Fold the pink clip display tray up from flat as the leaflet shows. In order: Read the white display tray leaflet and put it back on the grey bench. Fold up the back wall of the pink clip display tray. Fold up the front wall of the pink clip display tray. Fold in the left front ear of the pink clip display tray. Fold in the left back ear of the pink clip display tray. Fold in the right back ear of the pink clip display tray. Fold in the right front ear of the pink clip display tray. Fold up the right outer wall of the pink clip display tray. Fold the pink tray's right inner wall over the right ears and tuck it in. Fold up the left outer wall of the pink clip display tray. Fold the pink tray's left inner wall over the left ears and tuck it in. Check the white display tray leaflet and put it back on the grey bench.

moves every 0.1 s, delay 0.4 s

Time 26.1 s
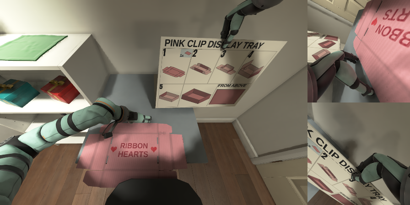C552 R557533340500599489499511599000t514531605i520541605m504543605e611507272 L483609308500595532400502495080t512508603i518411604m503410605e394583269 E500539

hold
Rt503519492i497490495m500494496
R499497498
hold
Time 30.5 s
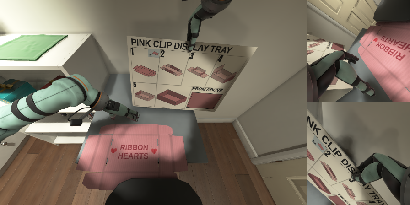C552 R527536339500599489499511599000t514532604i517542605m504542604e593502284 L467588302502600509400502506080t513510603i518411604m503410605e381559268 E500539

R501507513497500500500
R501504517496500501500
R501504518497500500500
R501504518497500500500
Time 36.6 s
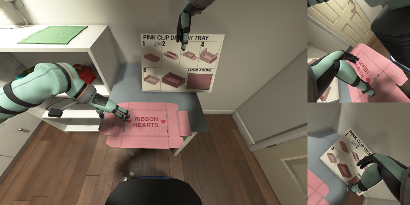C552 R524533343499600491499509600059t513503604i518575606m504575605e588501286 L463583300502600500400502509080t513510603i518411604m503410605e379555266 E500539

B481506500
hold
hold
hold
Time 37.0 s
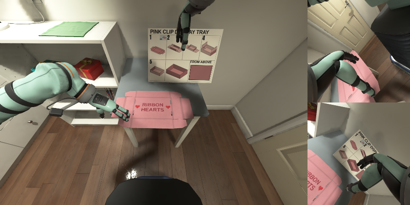C552 R524533344499600492499508600059t513503604i518575606m504575605e589501288 L463583301502600501400502509080t513510603i518411604m503410605e380555268 E500539

hold
hold
hold
R500498498
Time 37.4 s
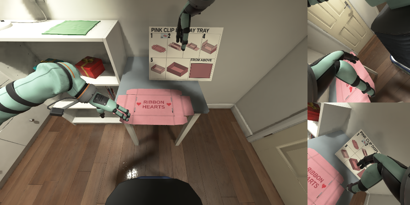C552 R524534343499600491499509600059t513503604i518575606m504575605e588501285 L463584300502600500400502509080t513510603i518411604m503410605e379555266 E500539

hold
hold
hold
Lt501500500i500499500
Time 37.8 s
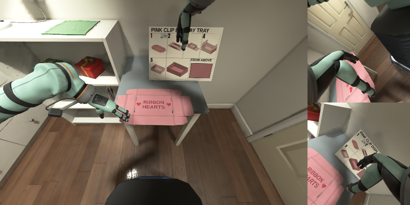C552 R523533343499600492499508600059t513503604i518575606m504575605e588501286 L463583300502600501400502509080t513510603i518411604m503410605e379555266 E500539

Lt517490502i500493497m500497500
Lt542465496i502484492m500488497
Lt549440481i503474482m500476492
Lt529425465i504475481m500468485
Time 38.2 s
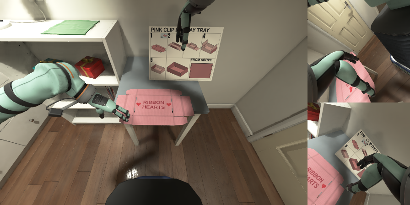C552 R523533343499600491499509600059t513503604i518575606m504575605e588501286 L463583300502600500400502509080t513510603i518411604m503410605e379555266 E500539

Lt498433463i503485487m500477487
Lt484457474m500488490
Lt486482489m500494493
Lt493495498i499508506m500499499
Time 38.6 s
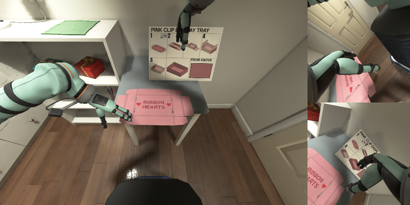C552 R523533343499600491499509600059t513503604i518575606m504575605e588501286 L463583300502600500400502509057t566457589i521388591m503386598e379555266 E500539

Lt499500501i498526512m501517510
Lt502503503i497542506m501540513
Li498539498m501548503
Lt501502502m500535497
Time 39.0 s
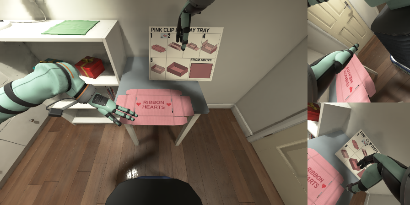C552 R523533343499600491499509600059t513503604i518575606m504575605e588501286 L463583300502600500400502509025t552415563i522383586m503373587e379555266 E500539

Lt502502500
Lt501502501i500504497m500507497
hold
R501501498501499500500t500498500i500502500m500502500 L501498500500498500500
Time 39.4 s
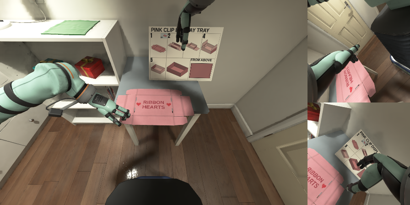C552 R523533343499600491499509600059t513503604i518575606m504575605e588501286 L463583300502600500400502509000t553418566i519429591m504422597e379555266 E500539

R500510495502494501500 L504498506499492498500
R499519492504489502500t500497500i500503500m500503500 L507497511498486497500
R499523490505486502500t500497500i500503500m500503500 L508497512497483497500
R499525489505485502500t500497500i500503500 L509497512498482497500
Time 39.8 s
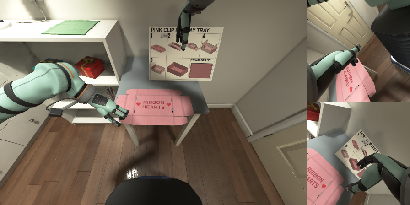C552 R523533343499600492498508600060t513503604i518575606m504576605e589501286 L463583300502600500400502508000t554420567i519432588m504429594e379555266 E500539

R498526489505485502500t500496500i500504500m500503500 L508497513498482496500
R498526489505485503500m500503500 L507496513498483496500
R498526489505485503500t500496500i500504500m500504500 L508496512498483497500
R498527489505485503500 L508497512498482497500
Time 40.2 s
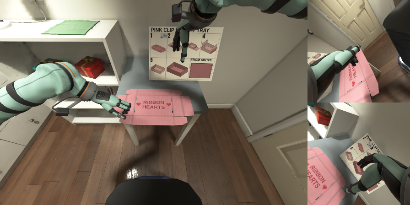C552 R522544339498600499478501598067t513500604i518579606m504579605e596509286 L466583305507600497402506483000t554420567i519433588m504429594e380555267 E500539

R498526490506485503500t500497500i500503500m500504500 L508497512498482496500
R498526490506485502500t500498500 L508497512498483496500
R498526489505485502500t500497499i499503499m500504500 L507497512498483496500
R498526489505486502500 L507497512498483497500
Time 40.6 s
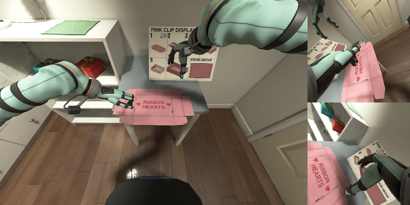C552 R521556335493600506456492590076t513495604i518584606m504583605e604519285 L469582312513599496410510457000t554420567i519433588m504429594e381555268 E500539

R498523491504487502500t500497499i500503499m500504500 L508497512498483497500
R499518493503489502500 L508496512498482497500
R500510495502494501500 L507497512498482497500
L507497512498483496500
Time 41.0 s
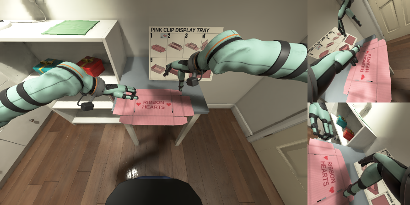C552 R520568331488598513438483576081t512492604i518586605m504587605e610529283 L473581318520598496426512434000t554420567i519433588m504429594e382555271 E500539

L507497512498483496500
L508496512498482497500
L508497512498482497500
L508497512498483497500
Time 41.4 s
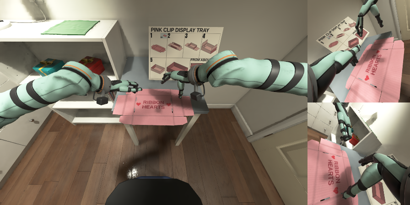C552 R519574329485598515430479569081t512490603i518589604m503590605e612533282 L476580324525597498447513416000t554420567i519433588m504429594e386555275 E500539

L507497512498483497500
L507496512498482496500
L508496511498482496500
L507497510499484497500
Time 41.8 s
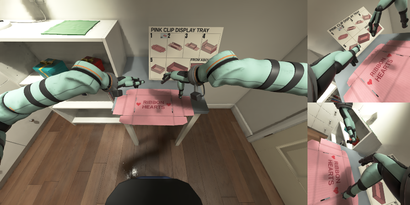C552 R519574329485598515430479569081t512490603i518589604m503590605e612533282 L480580330530595502472511405000t554420567i519433588m504429594e391556281 E500539

L504498505500491499500
hold
L500498499500500500500
hold
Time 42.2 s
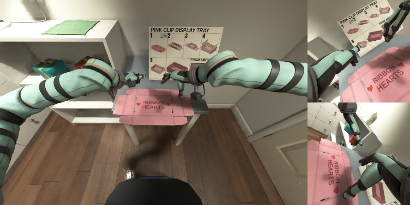C552 R519574329485598515431479569081t512490603i518589604m503590605e612533282 L483579336534594508498509400000t554420567i519433588m504429594e398556286 E500539

hold
hold
hold
L499499499
hold
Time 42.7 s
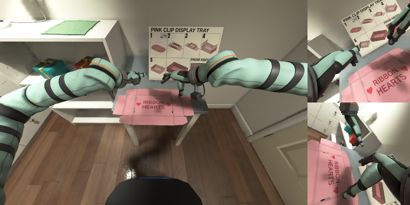C552 R519574329485598514431479569081t512490603i518589604m503590605e612533282 L483579336534594508501509400000t554420567i519433588m504429594e399555287 E500539

L499499498
hold
L500498499
hold
R499495499 L500494500
R498490498500499500500 L500489501
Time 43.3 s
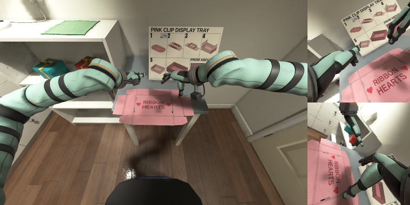C552 R519574329485598515431479569081t512490603i518589604m503590605e612533282 L483579336534594508501509400000t554420567i519433588m504429594e398556286 E500539

R497496495500498500500 L501494504499500500500
R495509493500496500500 L503505509
R492523491500494500500 L504517516499500500500
R489534488499493499500 L505525522498500500500
R488539485499492499500 L505529525498500500500
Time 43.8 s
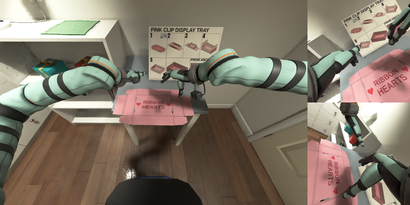C552 R519572329485598514430479568081t512490603i518589604m503590605e612532282 L483576337534594508501508400000t554420567i519433588m504429594e399554287 E500539

R487541484499491499500 L505531526498500500500
R487540484499491499500 L506531526498500500500
R488536486500492499500e492523505 L506532526498500500500
R492529490500494500500 L505530525499500500500
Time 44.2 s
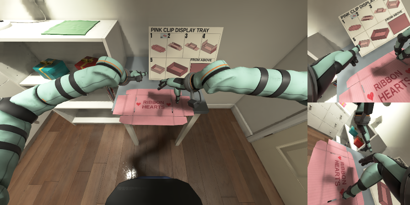C552 R515584325485598512423481561081t512490603i518589604m503590605e610541284 L485585345534594505500505400000t554420567i519433588m504429594e404561289 E500539

R496522494500497500500 L504527522499500500500
R499515497 L503523514
R500508499 L502518505
R500505499 L500512500
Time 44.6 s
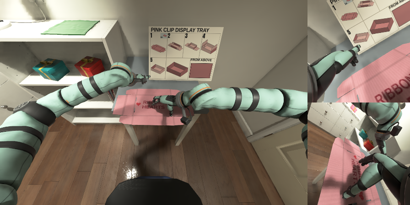C552 R510602319485598509416482551081t512490603i518589604m503590605e607552286 L488600357534594500500501400000t554420567i519433588m504429594e412567291 E500539

R499504499
R499503499 L500499496
L501498492
L501498489
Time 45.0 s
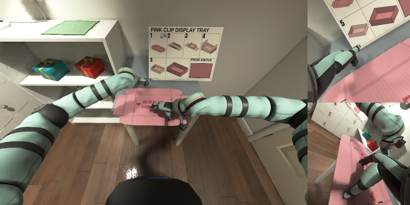C552 R509608318485598509415483550081t513490603i518589604m503590605e606556286 L489610363534594499500499400000t554420567i519433588m504429594e416571291 E500539

L501498489
L501499489
L500499489
R500495499500499500500 L500498492
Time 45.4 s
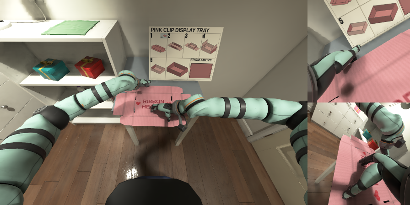C552 R509610318485598509415483550081t512490603i518589604m503590605e606557286 L489611361534594500500500400000t554420567i519433588m504429594e415572290 E500539

R500490499 L500498496
R501488501499495497500
R502488504497488495500
R504491510497484494500
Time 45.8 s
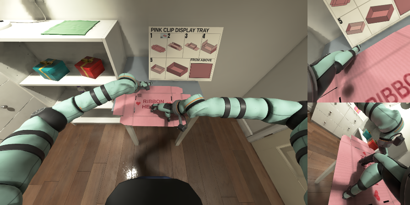C552 R509609318485598509415483550081t512490603i518589604m503590605e606556286 L489611356534594500500500400000t554420567i519433588m504429594e413573289 E500539

R507496518498483494500
R509499523499483494500
R509499524499483495500
R508501520499485495500
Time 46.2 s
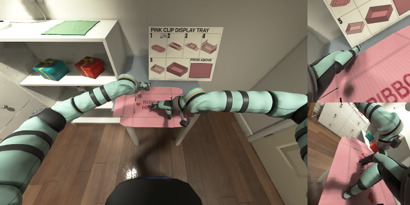C552 R510605320489599505409488539081t512490603i518589604m503590605e604546289 L489611356534594500500500400000t554420567i519433588m504429594e413573289 E500539

R506505516499487496500
R504509510499491498500
R502513503
R501512499
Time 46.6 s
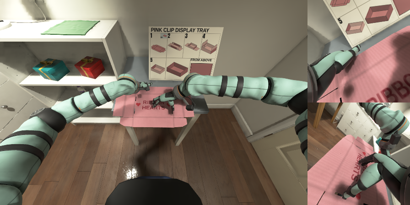C552 R514605330497600501401497515081t512490603i518589604m503590605e599546292 L489611356534594500500500400000t554420567i519433588m504429594e413573289 E500539

Rm499499501
hold
Rt501500500m499498502
hold
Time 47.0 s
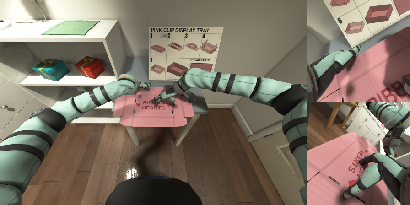C552 R516609334498600500400498504081t512490603i518589604m504591604e597550293 L489611356534594500500500400000t554420567i519432588m504429594e413573289 E500539

Rm499498502 L500494495
L500490489
Rm499497502 L499487484500499499500
L499485482
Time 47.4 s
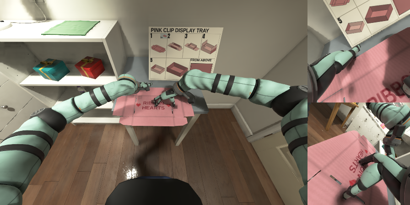C552 R516609334498600500400498504081t512489603i518589604m504591605e597550293 L489611356534594500500500400000t554420567i519432588m504429594e413573290 E500539

L500488481i500503499
Rt501501500 L500491480i500504499
L499495479
L500500479i500505499
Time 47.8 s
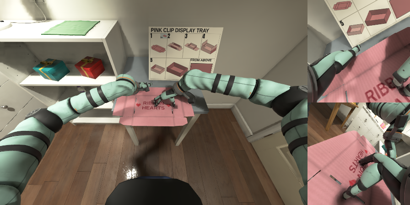C552 R516609334497600500400497504081t513489603i518589604m504590605e597550293 L489606350535594500501500400000t554420567i519430588m504429594e410572289 E500539

L500504482m500502499
Rt501502500m499496501 L500506486i500502500
Rt501503500 L500505490i500499501m500505499
Rm498496501 Li500498501m499507499
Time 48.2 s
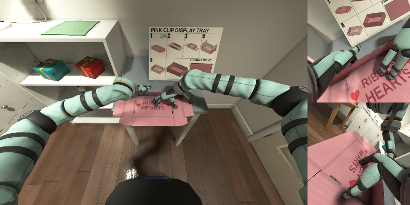C552 R516609334497600500400497504081t513489603i518589604m504591605e597550293 L489605341535594500501500400000t554420567i519433588m504426594e407573287 E500539

Rt501504501m498496502 Lm499510499
Rt501505501 L500502498m499511499
Rm498495502 Li500499500m499512499
Rt501504501 Lm499513499
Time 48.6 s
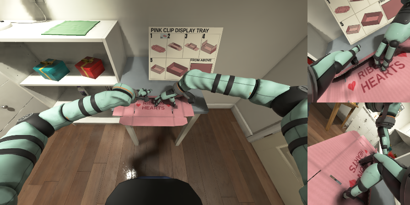C552 R516609334497600500400497504081t513490602i518589604m504591605e597550293 L489606338534594501501501400000t554420567i519434588m505423593e405574285 E500539

L500501500m499514498
Rm497494502 L499495507m499514498
L498488514m500513498
Rt501503500m497494502 L496483517m500508499
L495480515500500500500m500503500
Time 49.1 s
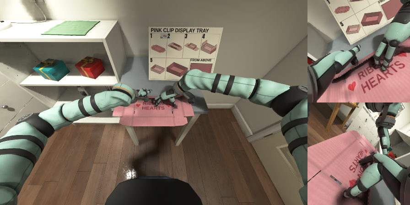C552 R516609334498600500400498503081t513491603i518589604m504591605e597550294 L489606338534594501500501400000t554420567i519433588m504425593e406574285 E500539

Rm497493502 L495480507502501501500m500501500
L494482498504502502500m500499500
L494484488507504504500m500493501
L495486479509507505500m500492501
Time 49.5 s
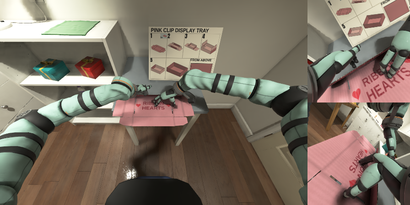C552 R516609334498600500400498503081t513492603i518589604m504591605e597550294 L488601344534594500500500400000t554420567i519432588m504438592e406569288 E500539

R501506500500501497500 L495487475511508506500m500493501
Rm497493502 L495488475512508506500
L495490476510507506500
L496492481508506505500
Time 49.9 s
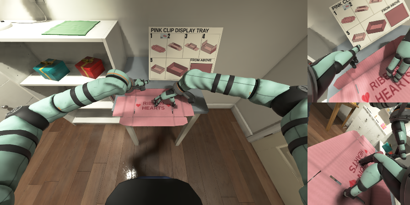C552 R516609334498600500400498503081t513493602i518589604m504590605e597550294 L486593341530595506495508400000t554420567i519432588m504435592e402566287 E500539

Rm497493502 L498496490
L500499497501501501500
Rm497492502
hold
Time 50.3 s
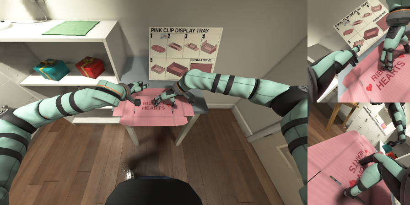C552 R516609334498600500400498503081t514494603i518589604m504590605e597550294 L483588331523595520483524404000t554420567i519432588m504430593e397565283 E500539

Rm497492501
hold
L501499501
L501500501
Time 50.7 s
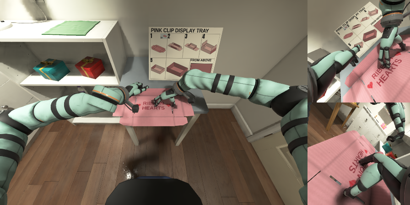C552 R516609334498600500400498503081t514494603i518589604m504590605e597550294 L483588330522595522480526405000t554420567i519432588m504430593e397565283 E500539

hold
hold
Rm496492502
hold
Lt506507504i500498505m500499501
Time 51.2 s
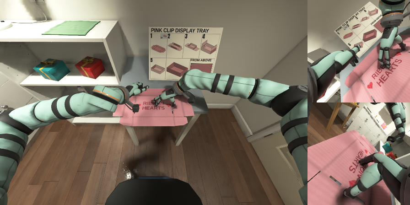C552 R516609334498600500400498503081t514493603i518589604m504590605e597550294 L483588330522595521480526405000t554420567i519432588m504430593e397565283 E500539

Lt510531520i499491513m500497504
Rt500501501m497491503 Lt496557533i499481514m500488509
Lt464575533i499482510m500486510
Lt452562518m500486507
Lt464539505i499498501
Lt480519497i499500500m500496501
Lt492508498
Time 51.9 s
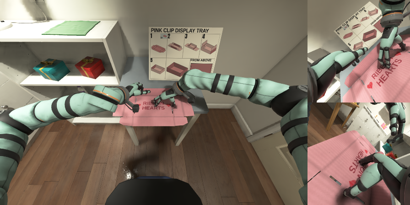C552 R515609334498600500400498503081t514493603i518589604m503590605e597550294 L483588330522595521480526405026t560458593i519417603m504422600e397565283 E500539

Rt499501500 Lt495503499
hold
Rm497492501
hold
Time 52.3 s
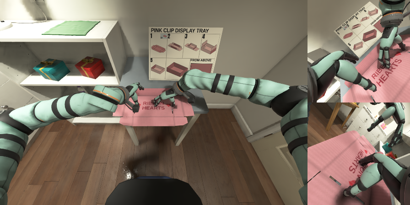C552 R515609334498600500400498503081t514494603i518589604m503589606e597550294 L483588330522595521480526405080t516509604i518412604m503411605e397565283 E500539

L501500499500501500500t500497501i500501500m500503500
L503504490504503500500t500495502i500502501
L506509479508506501500t500483503i500510502m500507501
L509513470510509502500t500497500i500501499m500505500e497516490
L511515465512510503500t500495499i500502499m500507500e498519489
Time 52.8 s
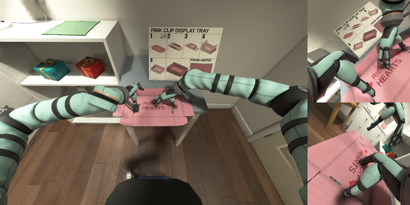C552 R515609334498600500400498503081t513493603i518589604m503589605e597550294 L483588330522595521480526406080t513510603i517414605m503411605e397565283 E500539

Rm498493502 L511516465512510502500t500495499i500505499m500510500
L510516467511510502500t500494500i500503500m500503500
L508517474509507502500t501478499i500514500m500508499
L507520482506505501500t500497500i501502500m500503500
